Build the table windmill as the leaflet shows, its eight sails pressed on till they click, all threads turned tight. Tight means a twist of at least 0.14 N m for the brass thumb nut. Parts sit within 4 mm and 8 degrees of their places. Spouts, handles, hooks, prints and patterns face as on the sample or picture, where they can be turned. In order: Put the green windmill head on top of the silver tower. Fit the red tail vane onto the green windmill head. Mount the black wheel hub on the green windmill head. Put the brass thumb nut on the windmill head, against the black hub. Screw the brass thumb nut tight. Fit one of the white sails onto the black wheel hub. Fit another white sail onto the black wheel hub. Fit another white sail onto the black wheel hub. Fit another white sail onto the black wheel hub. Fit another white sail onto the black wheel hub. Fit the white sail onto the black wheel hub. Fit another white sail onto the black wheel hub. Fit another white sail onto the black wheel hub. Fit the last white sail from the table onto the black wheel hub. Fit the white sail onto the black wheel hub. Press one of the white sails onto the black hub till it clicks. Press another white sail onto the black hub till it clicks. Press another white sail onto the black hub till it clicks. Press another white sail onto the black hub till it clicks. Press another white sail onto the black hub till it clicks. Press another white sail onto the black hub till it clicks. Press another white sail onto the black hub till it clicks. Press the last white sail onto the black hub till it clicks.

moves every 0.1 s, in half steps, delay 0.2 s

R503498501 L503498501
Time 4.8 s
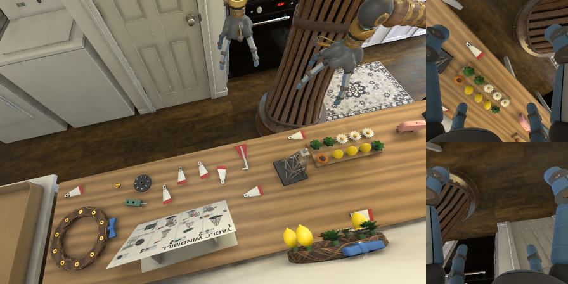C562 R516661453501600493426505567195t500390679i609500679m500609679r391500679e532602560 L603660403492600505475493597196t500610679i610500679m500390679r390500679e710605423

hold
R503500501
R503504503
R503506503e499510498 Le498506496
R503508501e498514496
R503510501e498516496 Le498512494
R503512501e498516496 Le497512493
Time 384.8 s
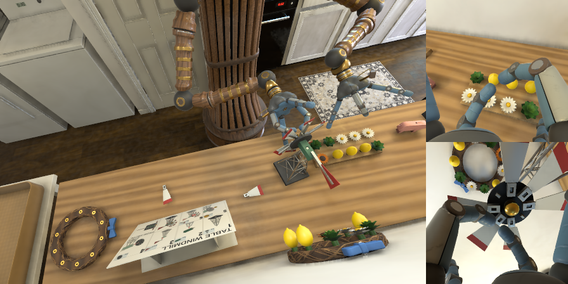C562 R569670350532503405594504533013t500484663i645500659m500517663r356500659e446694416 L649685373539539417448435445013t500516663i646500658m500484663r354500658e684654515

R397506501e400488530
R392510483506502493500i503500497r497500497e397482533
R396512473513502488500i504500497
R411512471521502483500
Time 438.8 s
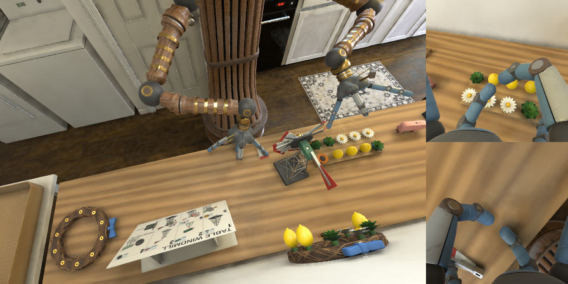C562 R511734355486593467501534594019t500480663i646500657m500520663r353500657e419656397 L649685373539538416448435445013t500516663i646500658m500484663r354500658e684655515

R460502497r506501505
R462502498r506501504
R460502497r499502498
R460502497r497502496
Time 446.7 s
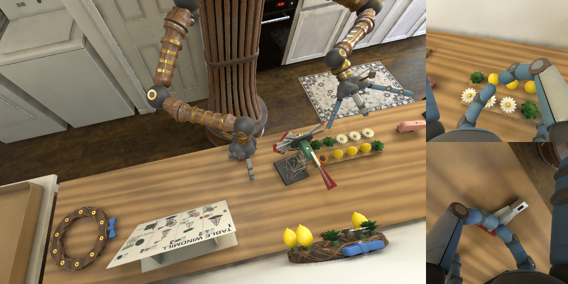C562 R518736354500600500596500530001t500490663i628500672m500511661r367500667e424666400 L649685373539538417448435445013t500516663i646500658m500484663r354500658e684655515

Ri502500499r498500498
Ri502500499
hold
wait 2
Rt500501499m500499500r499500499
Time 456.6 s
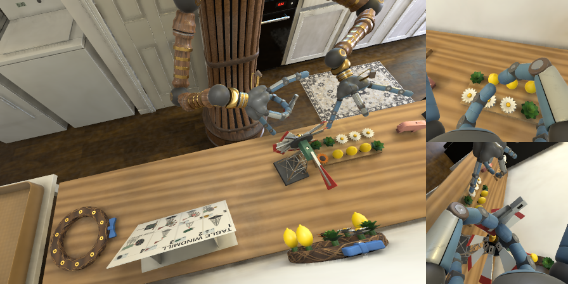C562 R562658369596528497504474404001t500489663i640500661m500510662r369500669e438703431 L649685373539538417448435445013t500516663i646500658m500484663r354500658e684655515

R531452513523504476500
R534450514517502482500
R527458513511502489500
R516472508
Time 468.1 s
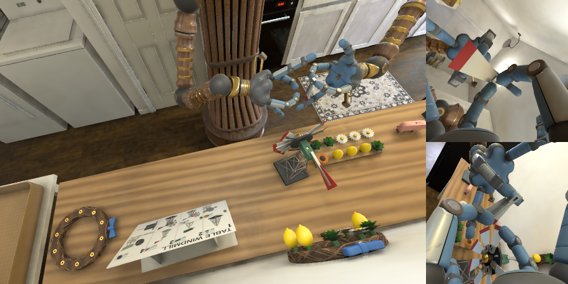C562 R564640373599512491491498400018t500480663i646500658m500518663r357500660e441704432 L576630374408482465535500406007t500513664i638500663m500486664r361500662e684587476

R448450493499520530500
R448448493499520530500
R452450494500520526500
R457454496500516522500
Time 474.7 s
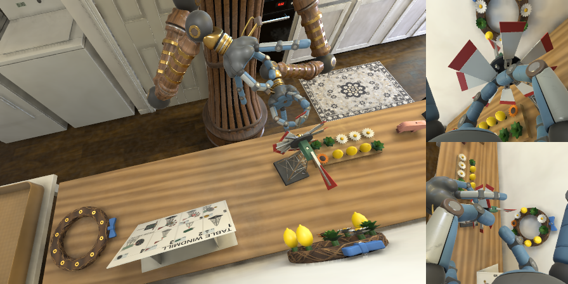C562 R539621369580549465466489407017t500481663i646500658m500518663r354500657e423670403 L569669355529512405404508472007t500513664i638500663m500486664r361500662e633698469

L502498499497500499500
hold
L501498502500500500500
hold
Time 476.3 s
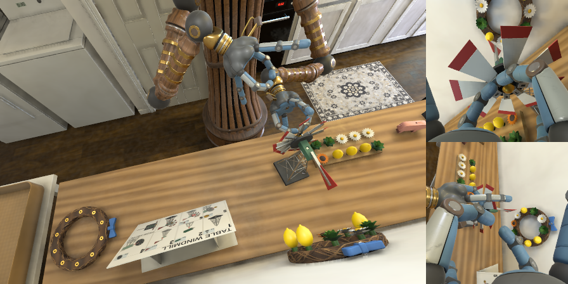C562 R539621369580549465466489407017t500481663i646500658m500518663r354500657e423670403 L570670348529511405404507471007t500513664i638500663m500486664r361500662e633697466

L503498503
hold
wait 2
L502498499
L503498497
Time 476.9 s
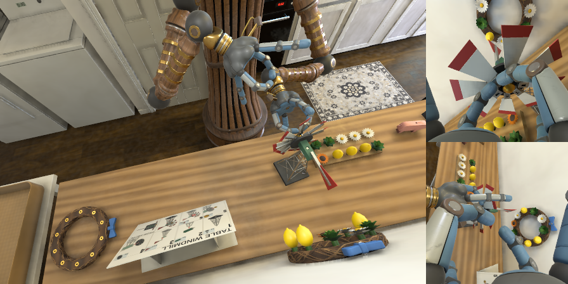C562 R539621369580549465466489407017t500481663i646500658m500518663r354500657e423670403 L570669348529511405404507471007t500513664i638500663m500486664r361500662e633697466

L504498494
L504498494
L502498495
L501498497
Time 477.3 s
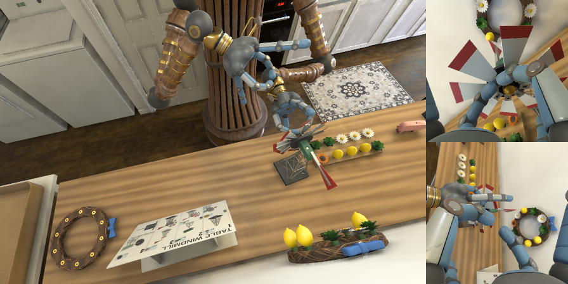C562 R539621369580549465466489407017t500481663i646500658m500518663r354500657e423670403 L571669347529511405404507471007t500513664i638500663m500486664r361500662e633697466

hold
L501498502
hold
hold
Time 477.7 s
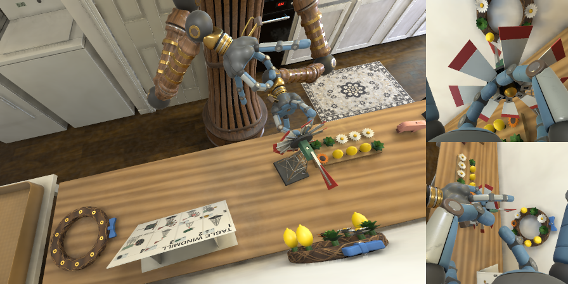C562 R539621369580549465466489407017t500481663i646500658m500518663r354500657e423670403 L571669346529511405404507471007t500513664i638500663m500486664r361500662e633696466

hold
hold
hold
L502498504498500505500
L503498503496500510500
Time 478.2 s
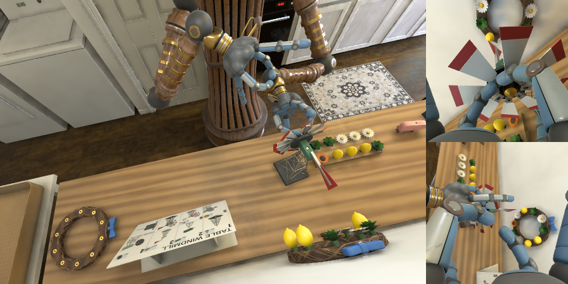C562 R539621369580549465466489407017t500481663i646500658m500518663r354500657e423670403 L571669346529511405404507471007t500513664i638500663m500486664r361500662e633696466

L506498504493500516500e499508513
L509498505492500523500
L510500504490500528500
L511500506490502530500
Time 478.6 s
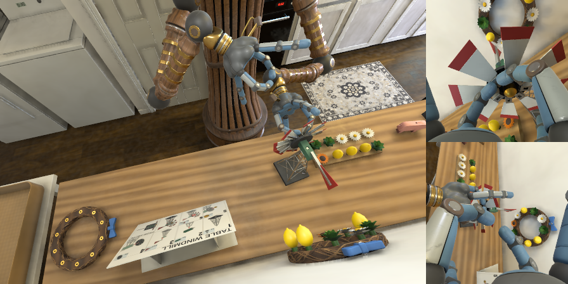C562 R539621369580549465466489407017t500481663i646500658m500518663r354500657e423670403 L572669346528510405404497471007t500513664i638500663m500486664r361500662e633698468

L511500506490502530500e491518532
L509500505492500527500e492516527
L506502504493500520500e492512518
L503500503496500510500
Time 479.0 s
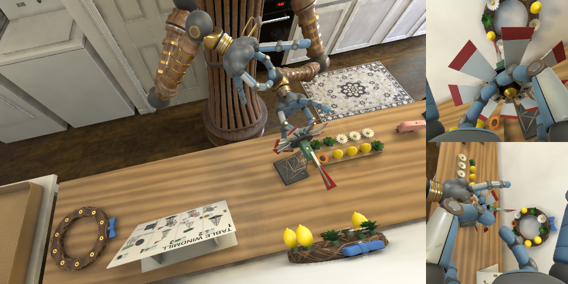C562 R539621369580549465466489407017t500481663i646500658m500518663r354500657e423670403 L574670347525510404408473473007t500513664i638500663m500486664r361500662e630703475

L503500503
hold
hold
hold
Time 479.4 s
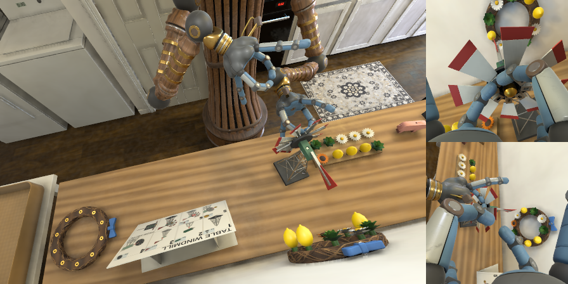C562 R539621369580549465466489407017t500481663i646500658m500518663r354500657e423670403 L575670347525509404410466474007t500513664i638500663m500486664r361500662e629704478

Li502500498m500509494r499500499
Lt500497498i501500499m500504497
Lt500501500i500500501m500499500r500500501
Li499500501r501500501
Lt500502500m500498500
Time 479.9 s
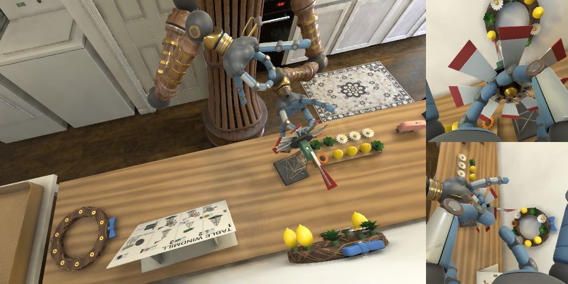C562 R539621369580549465466489407017t500481663i646500658m500518663r354500657e423670403 L575670347525509404410466474007t500513664i639500662m500486664r361500661e629704478

Lt500503500m500497500
Lt500503500m500496500
Li503500498m500498500r496500498
L499498503t500501499m500500499
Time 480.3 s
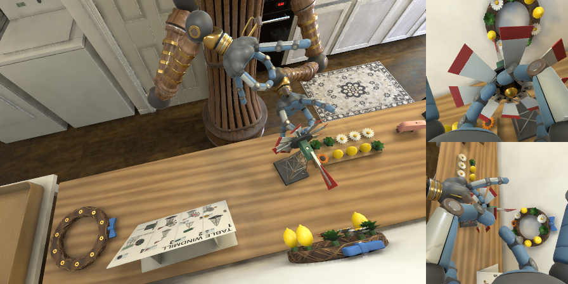C562 R539621369580549465466489407017t500481663i646500658m500518663r354500657e423670403 L575670347525509404410466474011t500515664i638500663m500485664r362500663e629704478

L499498507i503500498r496500497
L495500515i503500499r498500498
L494500522i504500497r497500498
L493498526499500503500i504500498r497500498
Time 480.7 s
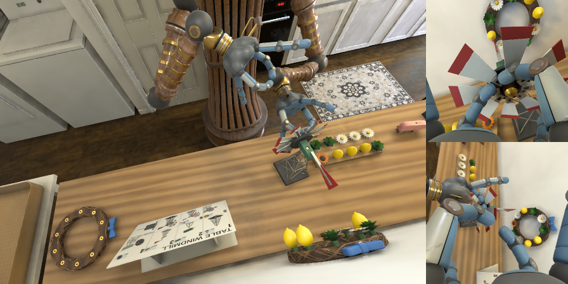C562 R539621369580549465466489407017t500481663i646500658m500518663r354500657e423670403 L575670347525509404410466474014t500517663i640500661m500483663r358500660e629705478

L491498532
L491500536500500500500i502500499
L487500542
L486500546
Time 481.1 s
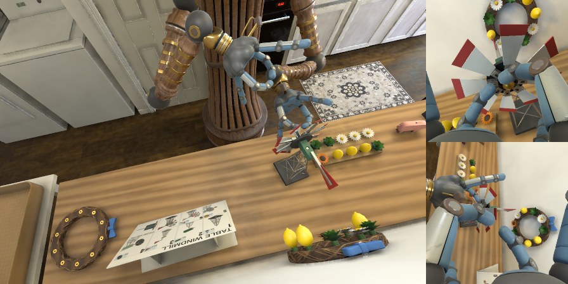C562 R539621369580549465466489407017t500481663i646500658m500518663r354500657e423670403 L573670352524509403410465474014t500517663i646500658m500483663r355500658e628706482

L489500541e503502514
L491500532
L494500517
L499500507
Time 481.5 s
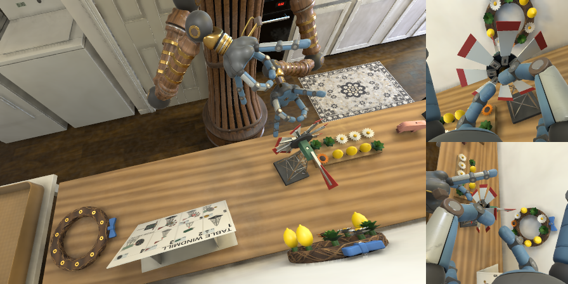C562 R539621369580549465466489407017t500481663i646500658m500518663r354500657e423670403 L570670361524509403410465474014t500517663i646500657m500483663r354500658e628708486

hold
hold
R502496504 L501496502
R502490504e496490502 L501490502e499492498
R502480504e496480502 L502480504e500480500
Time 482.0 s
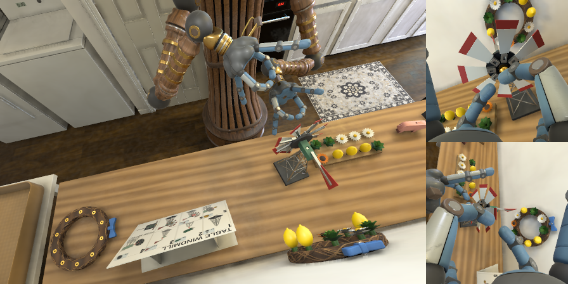C562 R539621369580549465466489407017t500481663i646500658m500518663r354500657e423670403 L569671363524509403410465474014t500517663i646500658m500483663r354500658e629708487

R499468503e499470503 L502468504e500466500
R500456504e502460499 L501456502e499460498
R502446504e502452495 L499448503e496458495
R501446502e501450493 L499448503e496458495
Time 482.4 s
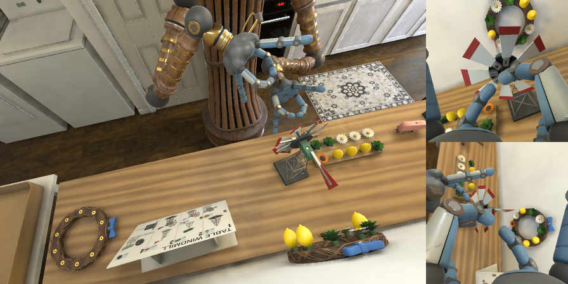C562 R539617369580549465466489407017t500481663i646500658m500518663r354500657e422665403 L570666363524509403410465474014t500517663i646500658m500483663r354500658e628704487

R501454502e501456497 L501452502e498458496
R501458502e501462502 L501456502e500458500
R502458504e501462502 L502458504e500458500
R500458504e501460502 L502458504e502458499
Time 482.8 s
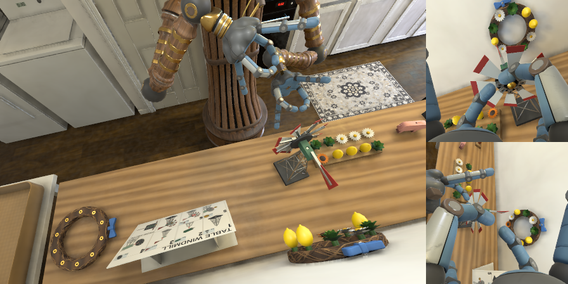C562 R539606369580549465466489407017t500481663i646500658m500518663r354500657e422654402 L569655363524509403410465474014t500517663i646500658m500483663r354500658e628695486

R500458504e500460500 L502458504e501458497
R501458502e502460499 L501458502e499460498
R501458502e502462499 L501458502e499460498
R501460502e501462502 L501460502e500460500
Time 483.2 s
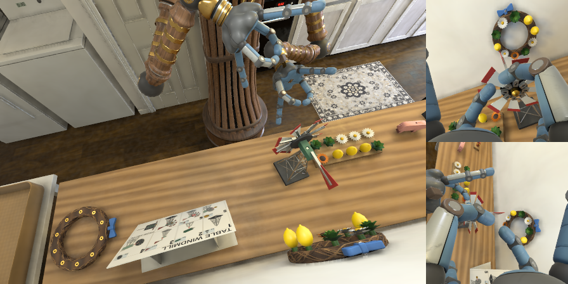C562 R539597369580549465466489407017t500481663i646500658m500518663r354500657e422645402 L569646363524509403410465474014t500517663i646500658m500483663r354500658e628685486

R502458504e501462502 L501458502e500460500
R502458504e503462501 L502458504e500458500
R502458504e503462501 L500458504e500458500
R502460504e501462502 L502460504e500458500
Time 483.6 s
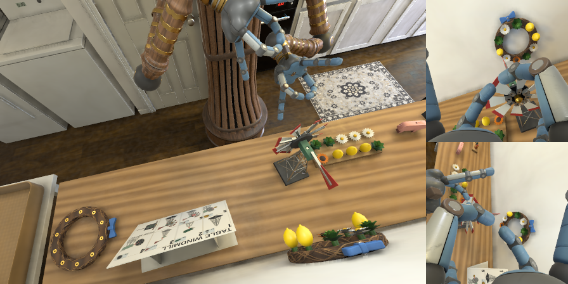C562 R539588369580549465466489407017t500481663i646500658m500518663r354500657e422637402 L569637363524509403410465474014t500517663i646500658m500483663r354500658e628677486

R500466504e500468506 L501466502e503458501
R499476503e499480509 L501476502e505464502
hold
hold
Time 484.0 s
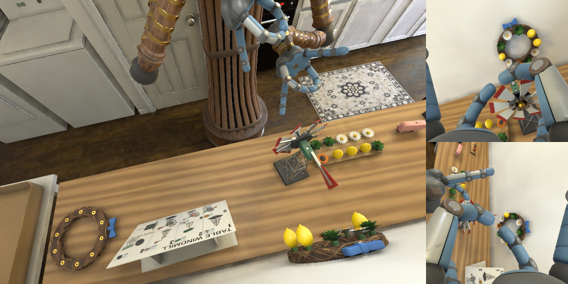C562 R539580369580549465466489407017t500481663i646500658m500518663r354500657e422628402 L569629363524509403410465474014t500517663i646500658m500483663r354500658e628667487

hold
hold
R502496504
hold
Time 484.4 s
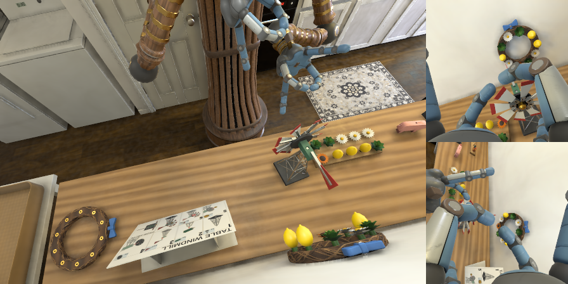C562 R539579369580549465466489407017t500481663i646500658m500518663r354500657e422627403 L569628363524509403410465474014t500517663i646500658m500483663r354500658e629665487

Lt500509507m500491507
Lt500536518m500464518
Lt500566519m500437519
Lt500572509m500421509
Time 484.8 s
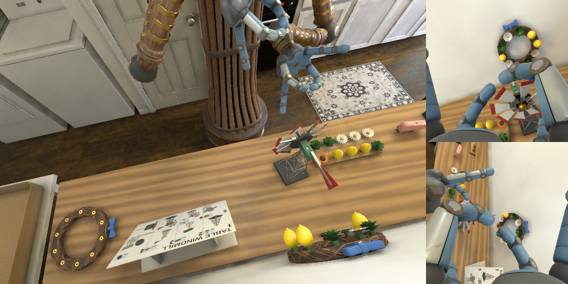C562 R539578369580549465466489407017t500481663i646500658m500518663r354500657e422627403 L569628363524509403410465474017t500518665i646500658m500482664r354500658e629665487

Lt500558498m500439499
hold
Lm500487496
hold
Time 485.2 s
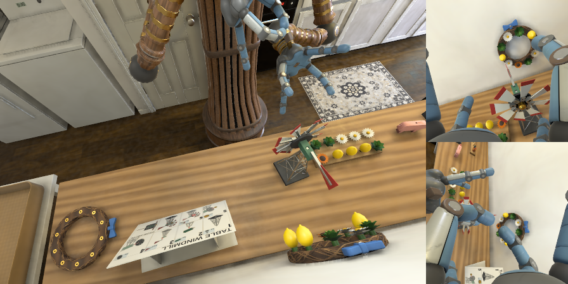C562 R539578369580549465466489407017t500481663i646500658m500518663r354500657e422627403 L569628363524509403410465474175t500597682i646500658m500403683r354500658e629665487

hold
R490500502 L504492498494502502500t500491500m500503500
R476504499499502503500 L507484491490502506500t500485500m500509500
R453510495498506505500 L509476485485504510500t500488500m500512500
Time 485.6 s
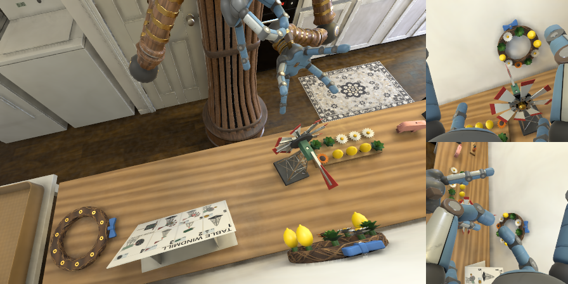C562 R539578369580549465466489407017t500481663i646500658m500518663r354500657e422627403 L569628363524509403410465474196t500610679i646500658m500390679r354500658e629665487

R432514491498510512500 L510472483481506512500t500493499m500511499
R416516489499514520500e450480516 L513464480477508512500t500496499m500511499
R409518487500520526500e444464510 L512458476474512515500t500496500m500511500
R404520487499524529500e445462509 L509454475472518516500t500495500m500512500
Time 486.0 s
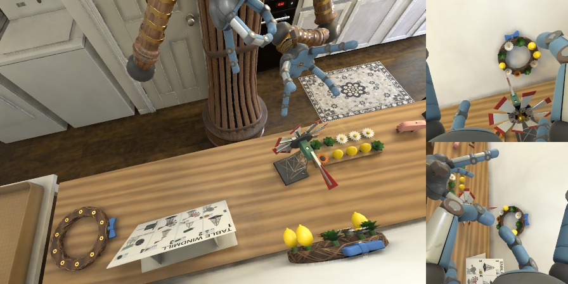C562 R529581367576552461463487408017t500481663i646500658m500518663r354500657e417629407 L571623360521501402412457481173t500595679i646500658m500403679r354500658e630665488

R406520486498524531500e441456509 L507456475472522516500t500493500m500513500
R406518486498524531500e417430519 L504458477475524512500t500492500m500512500
R406520486499526530500e395406529 L500460478479528511500t500492500m500512500
R404520487499526529500e397398538 L493464483480532508500t500493500m500512500
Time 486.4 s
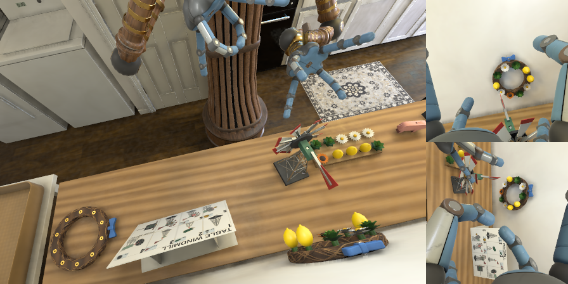C562 R508586363557565450452477415017t500481663i646500658m500518663r354500657e404621410 L572613354511483402417445501152t500589679i646500658m500417679r354500658e635663490

R404520487499524529500e413402540 L490468485483534507500t500493500m500512500
R406520486499524530500e420400543 L486476486488536503500t500492500m500512500
R405520484499524530500e439410540 L485482489493536499500t500491500m500512500
R406520486499524530500e447408539 L482490492497538497500t500491500m500512500
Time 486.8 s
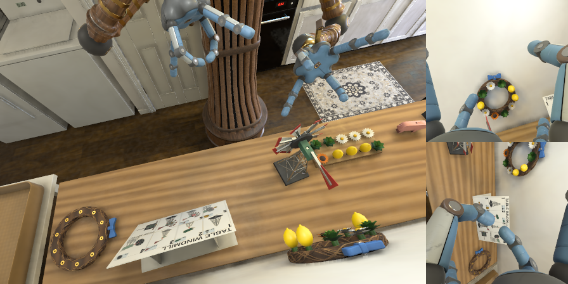C562 R486591359531574440443464426017t500481663i646500658m500518663r354500657e382601419 L570605349491469405424441527128t500579679i646500658m500432679r354500658e641660491

R408520486499522529500e459426536 L482498492500538494500t500489500m500512500
R417516486498518522500e467458537 L481506495504536490500t500488500m500512500
R427516491500512515500 L480512497507534486500t500488500m500512500
R448512495499508509500 L483518500510532483500t500488500m500512500
